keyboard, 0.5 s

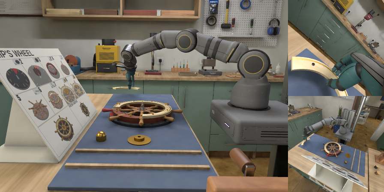R -74 206 1193, -1 100 0, 14 0 99, 19, tips 13 22 105, 17 53 105, 3 53 105. Base. Camera 268, 0 21 98, 100 -1 0

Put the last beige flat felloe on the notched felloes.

> a2 r14 s105 q30 x15
